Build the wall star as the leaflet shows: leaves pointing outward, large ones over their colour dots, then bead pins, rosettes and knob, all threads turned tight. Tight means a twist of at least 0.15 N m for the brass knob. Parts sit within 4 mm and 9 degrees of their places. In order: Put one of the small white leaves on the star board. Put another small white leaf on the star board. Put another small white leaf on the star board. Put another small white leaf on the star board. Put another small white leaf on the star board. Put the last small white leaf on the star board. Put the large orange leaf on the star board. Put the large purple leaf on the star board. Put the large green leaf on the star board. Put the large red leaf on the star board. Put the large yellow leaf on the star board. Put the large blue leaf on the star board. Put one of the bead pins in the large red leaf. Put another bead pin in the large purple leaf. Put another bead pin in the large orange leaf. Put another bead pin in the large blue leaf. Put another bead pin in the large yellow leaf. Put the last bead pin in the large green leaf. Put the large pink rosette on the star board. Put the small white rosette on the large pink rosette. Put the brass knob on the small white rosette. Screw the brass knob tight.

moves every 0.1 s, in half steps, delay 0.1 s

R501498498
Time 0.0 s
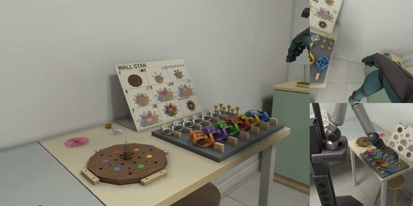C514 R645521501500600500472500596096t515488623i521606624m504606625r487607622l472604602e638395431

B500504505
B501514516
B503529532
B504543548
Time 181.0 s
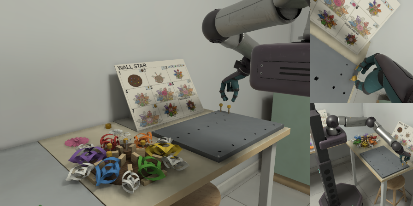C514 R586566534500600500435500576024t515527624i524567625m506567625r490540566l479539559e551488452

R501526498e510488505
Re519454515
Re530424522
Re536412523
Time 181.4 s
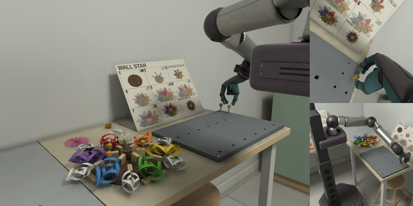C514 R586570534500600500435500576024t515527624i524567625m506567625r490540566l479539559e552487453

hold
hold
hold
hold
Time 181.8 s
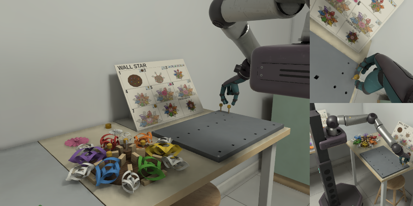C514 R586570534500600500435500576024t515527624i524567625m506567625r490540566l479539559e557477456

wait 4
R499504498t500504500i500496500m500495500
R499518498
R499526498i500496500m500495500
R501524498t500503500i500496500m500495500
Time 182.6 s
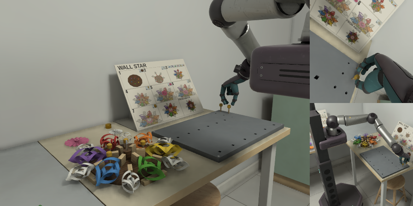C514 R586571534500600500435500576018t515530624i524564625m506563625r490540566l479539559e557477456

R501516498t500503500i500496500m500495500
Rt500503500i500496500m500495500
Rt500503500i500495500m500495500
Rt500499500i500501500m500495500
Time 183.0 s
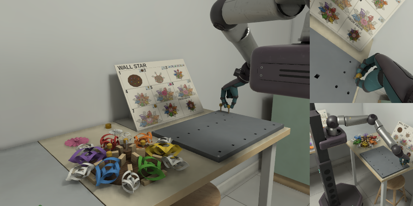C514 R586574534500600500435500576011t515533624i524560625m506557625r490540566l479539559e558479456

Rt501504499i499499499m500499499
Rt501510497i499497499m500498498r500500497l500500498
R499496498t501511497i499495499
R499486498i499494498r500500497l501500497
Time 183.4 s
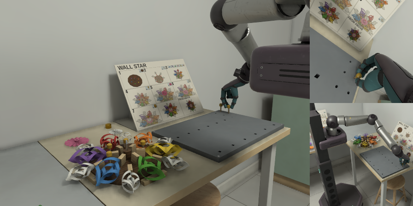C514 R586574534500600500435500576009t515534624i524560625m506555625r490540566l479539559e558479456

R499466498i499492498m500497499r500500497
R501434498t501509498r500500497l501500498
R495408491500504500500r500500497l500500498e553338503
R485396477500512500500t501510497i498492497m500497499r500500497l500500498e638250492
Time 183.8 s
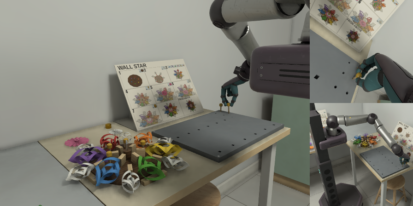C514 R586570534500600500435500576007t515535624i524559626m506554625r490540562l479539556e557476456

R462400457501526502500t501511497l500500498e640234473
R431418429502544499500t502512496i498491497m500496498r500501497l500501498
R400436403502558499500t502513496i498491497l500501498e492330425
R389470381499568498500e413392420
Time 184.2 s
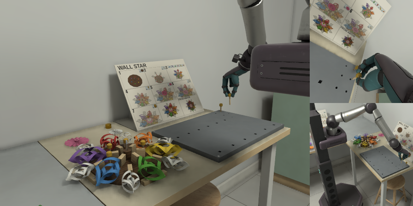C514 R584557529499600500446499584006t514535624i524559626m506554625r491540559l479540553e572443454

R394492369498576499500r499501499l500501499e361434412
R400500363498580499500l500501499e323466396
R404502362498584499500e299490372
R402500362498584499500r500502499e296510348
